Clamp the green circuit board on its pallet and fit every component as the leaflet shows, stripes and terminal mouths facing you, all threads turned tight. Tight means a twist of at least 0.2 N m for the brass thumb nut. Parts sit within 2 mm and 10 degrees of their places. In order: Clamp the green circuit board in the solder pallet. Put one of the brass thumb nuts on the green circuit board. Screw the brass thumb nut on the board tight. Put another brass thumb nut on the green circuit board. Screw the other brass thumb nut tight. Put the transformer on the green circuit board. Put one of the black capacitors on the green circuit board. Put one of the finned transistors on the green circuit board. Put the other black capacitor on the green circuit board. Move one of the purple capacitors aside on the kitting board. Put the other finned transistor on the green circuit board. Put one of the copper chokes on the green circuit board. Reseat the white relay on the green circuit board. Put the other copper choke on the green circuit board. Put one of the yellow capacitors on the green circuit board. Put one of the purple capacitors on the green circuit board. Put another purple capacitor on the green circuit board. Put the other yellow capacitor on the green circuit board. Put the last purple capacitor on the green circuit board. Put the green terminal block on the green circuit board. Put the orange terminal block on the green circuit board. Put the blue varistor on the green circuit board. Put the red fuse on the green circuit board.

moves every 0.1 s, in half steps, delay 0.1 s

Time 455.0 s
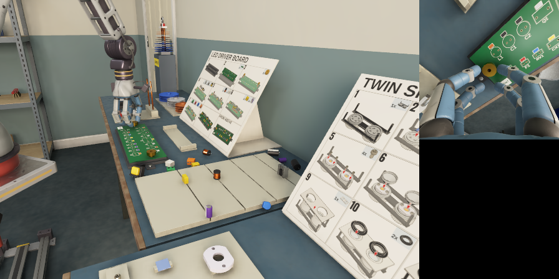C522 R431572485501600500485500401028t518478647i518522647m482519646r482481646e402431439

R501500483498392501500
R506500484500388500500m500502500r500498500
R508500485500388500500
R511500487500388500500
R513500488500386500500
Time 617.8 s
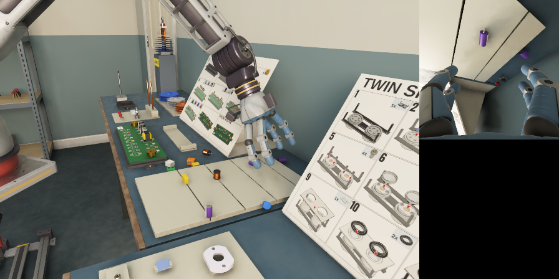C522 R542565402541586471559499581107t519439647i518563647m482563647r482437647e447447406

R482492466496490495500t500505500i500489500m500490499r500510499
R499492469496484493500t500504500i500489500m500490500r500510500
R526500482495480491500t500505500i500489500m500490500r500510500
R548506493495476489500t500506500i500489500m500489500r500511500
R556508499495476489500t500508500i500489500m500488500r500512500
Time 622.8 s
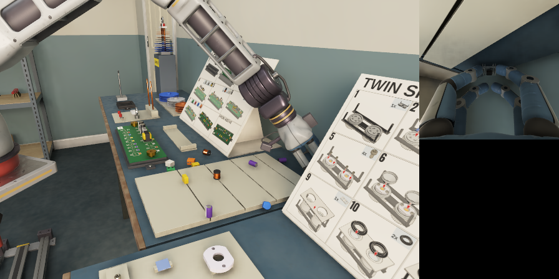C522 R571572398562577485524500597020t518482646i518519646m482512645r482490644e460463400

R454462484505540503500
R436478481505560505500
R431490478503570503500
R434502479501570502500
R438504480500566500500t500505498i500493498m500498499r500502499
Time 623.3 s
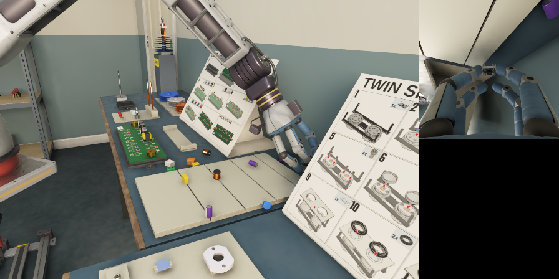C522 R556566393547578459568498574020t518482646i518519646m482514645r482489645e455456405

R443506483498558499500t500506498i500492498m500497499r500503499
R448506486496548499500i500491497m500496499r500504499
R455510488496536501500t500507498i499490497
R464512490496524501500t500506499i499492498m500499500r500501500
R475510493497512503500t500503499i499495499m500503501r500497501
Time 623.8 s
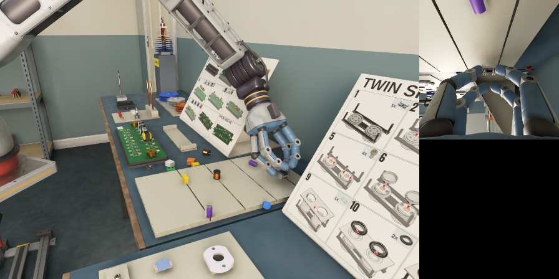C522 R543568388529577443590499544020t518483646i518519646m482510644r482492644e455457408

R488506495i499495499m500504501r500496501
Ri499495498
R500500500500502500500
hold
R500500500500500500500
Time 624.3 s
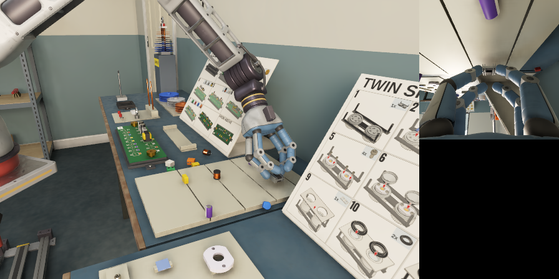C522 R541569388526577441592500540020t518482646i518519646m482514645r482489645e456458409

hold
R500500500
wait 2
R500502500
R499508498
R499512498
R499512498
R500510500
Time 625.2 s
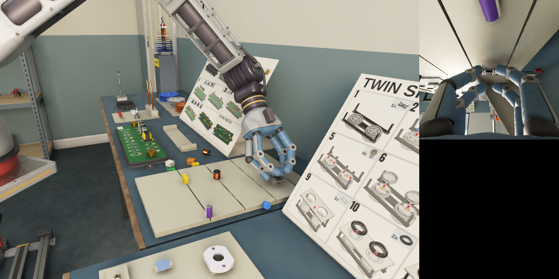C522 R541571387526577441592500540020t518482646i518519646m482514645r482489645e456459409

R500508500
R500506500i499495499
R500506500
R500500500i499495499
Rt501504499i499494499m500499500r500501500
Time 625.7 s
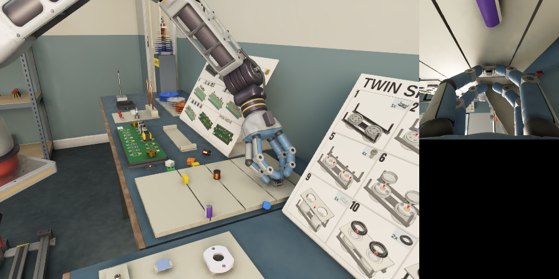C522 R541572387526577441592500540020t518482646i518519646m482514645r482489645e457459409

Ri499494498
Ri499494498
Rt500504499i499494498
Ri499494498
Ri499494498
Rt500502499i499497499
Rt501500500i500501500
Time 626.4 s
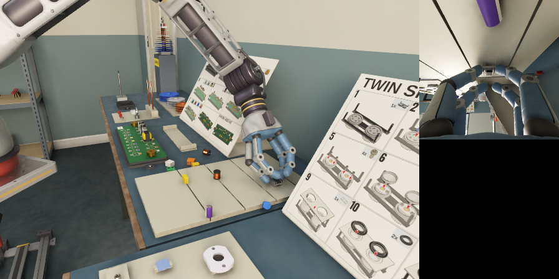C522 R541572387526577441592500540020t519482646i518519646m482513645r482490645e457459409

Rt500499500m500501500r500499500
hold
Rt500498500i500501500m500502500r500498500
Rt500497500m500503500r500497500
Rt500493500i500505500m500507501r500493501
Rt500493500i500506500m500507501r500490501
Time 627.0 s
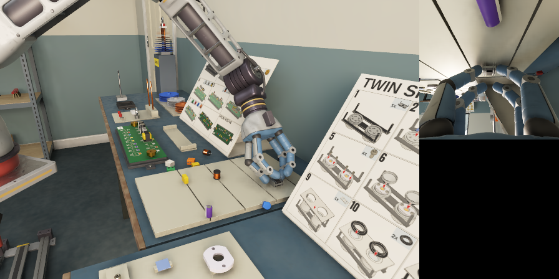C522 R541572387526577441592500540024t519481646i518521647m482515645r482488645e457459409

Rt500494500i500507500m500507501r500491501
Rr500494501
Rm500503501
Ri500501500m500501500
Rt500504499i500494499m500495499r500505499
Rt500503500m500495499r500504499
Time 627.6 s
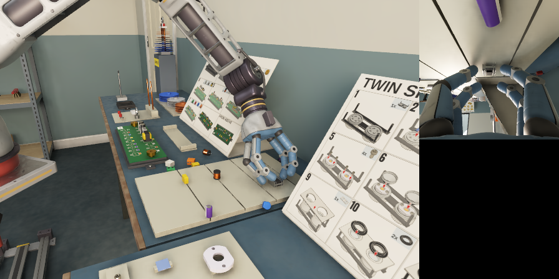C522 R541572387526577441592500540038t519473646i518528646m482523646r482477646e457459409

hold
Ri500498500m500499500
Rt500499500i500501500m500503500r500497500
Rt500498500i500503501m500506501r500494501
Ri500504501m500507501r500494501
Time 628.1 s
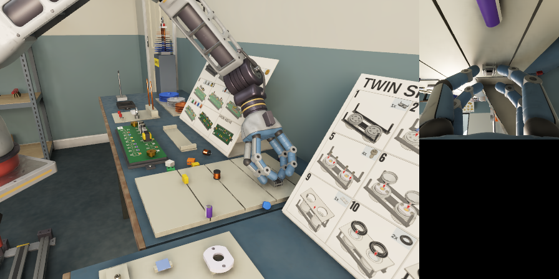C522 R541572387526577441592500540032t519475646i518523646m482521646r482478646e457459409

R500494500502500501500
R499482502505502505500
R500476506515506510500
R499480511526508520500
R496484509538506523500
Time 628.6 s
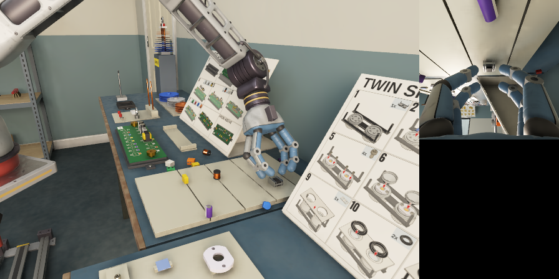C522 R540569388520582447593502538035t519474646i518526647m482526646r482475646e456458407

R496486509546504524500
R498486507549502519500
R498492507548500515500
R497494505544498510500
R497498503538496508500
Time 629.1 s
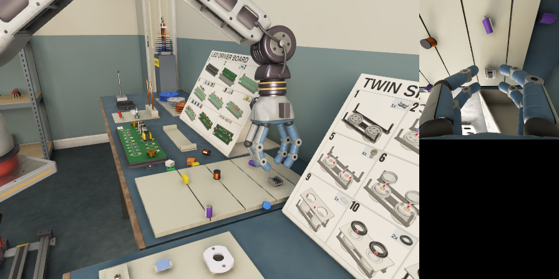C522 R539566392502599487593503538035t519474646i518526647m482526646r482475646e456456395

R497502503529496506500
R497512503520498503500
R499512502511500501500
hold
hold
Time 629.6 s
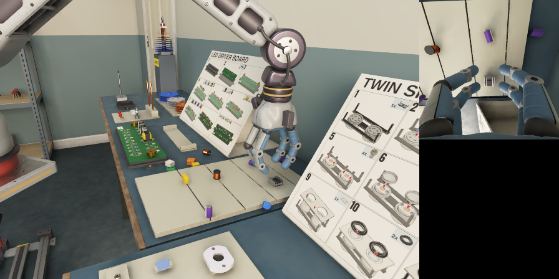C522 R538567393499600503592500539035t519474646i518526647m482526646r482475646e457457390

hold
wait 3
R501510498
R501522498500502500500
R499528498
R500524500
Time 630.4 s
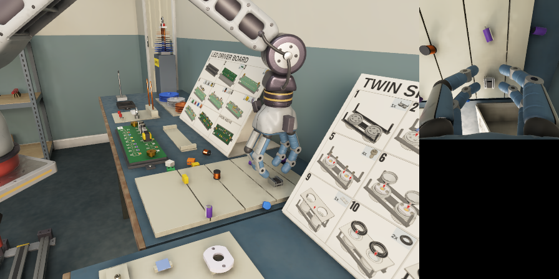C522 R538571393499600503592500538035t519474646i518526647m482526646r482475646e458459390

R500520500
R500514500
R500508500
R500504500
R500502500
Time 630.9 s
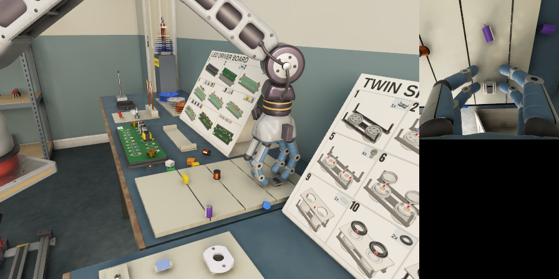C522 R538574393499600503592500538035t519474646i518526647m482526646r482475646e459460390

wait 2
Rt500502500i500497500m500497500r500503500
Rt500506500i500493500m500494500r500506500
Rt500509500i500490500m500491500r500509500
Rt500501500i500498500m500498500r500502500
Rt500504499i500493498m500493498r500507498
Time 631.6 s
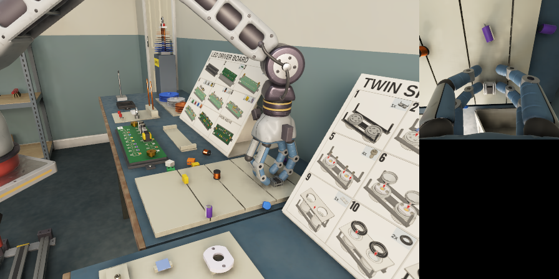C522 R538574393499600503592500538021t519481646i518518647m482520646r482481646e459461390

Rt500501500i500498500m500500501r500500501
Rt500503500i500496500m500501500r500499500
Rt500503501
Rt500499500i500499500m500498499r500502499
Rt500502499i500495498m500492498r500508498
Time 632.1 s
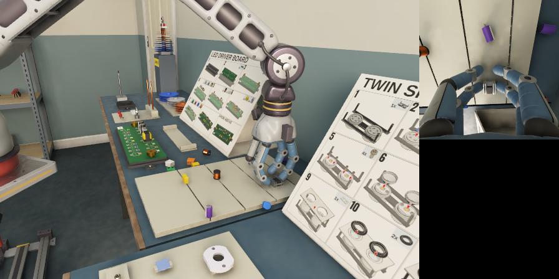C522 R538574393499600503592500538015t519484646i518515646m482520646r482481646e459460390

Rt500505498i500491497m500487497r500513497
hold
Rm500489497r500511497
hold
hold
hold
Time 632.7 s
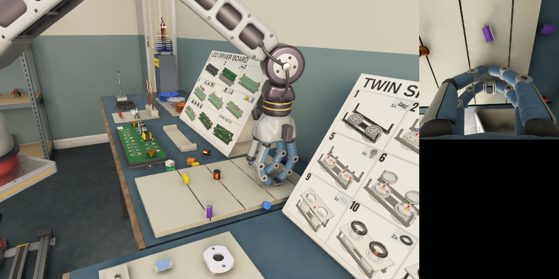C522 R538574393499600503592500538001t519489644i518506643m482518647r482483647e459460390

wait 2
R500478500
R500456500504502501500
R504450499523512500500
R507464494544524500500
R508472491558530498500
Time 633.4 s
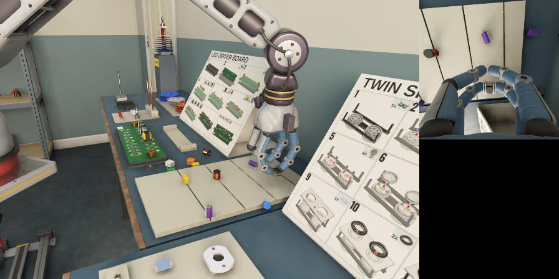C522 R539566393500598519595495530001t519489644i518506643m482518647r482483647e457457385

R508478491564534498500
R507484490567536495500
R507488490567536493500
R507490490566538492500
R508494491564540492500
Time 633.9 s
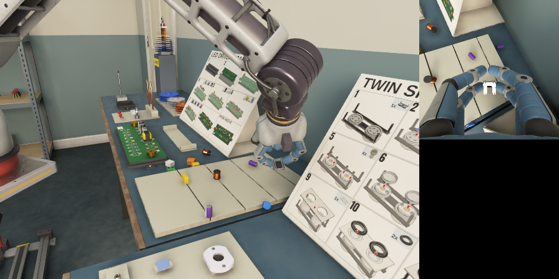C522 R541561393515576564599485495001t519489644i518506643m482518647r482483647e456459371

R507498494562544491500
R505500496559546489500
R506502498555550489500
R506504500549554488500
R507504504540556489500
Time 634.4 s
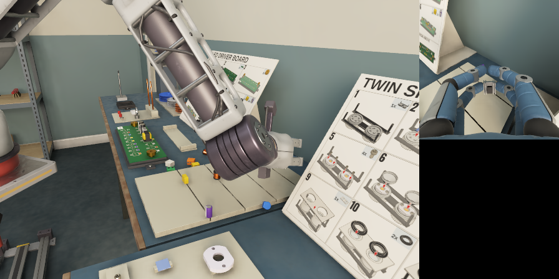C522 R544559392555530578582493444001t519489644i518506643m482518647r482483647e457464361

R507506504532556489500
R509508508523554492500
R507508509514548492500
R507508509506540492500
R506512507503532495500
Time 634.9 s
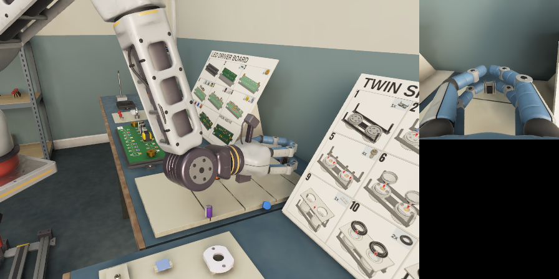C522 R547561393586512549549500413001t519489644i518506643m482518647r482483647e460465369

R504520505501520498500
R503526503499510498500
R502516501
hold
hold
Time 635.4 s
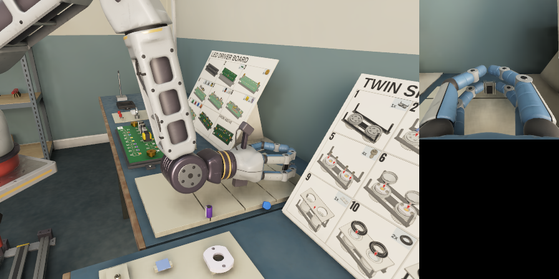C522 R548565393591511540541500409001t519489644i518506643m482518647r482483647e462468373

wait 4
R500504500
R499508498
R498510494502502501500
R498508494
R499508498
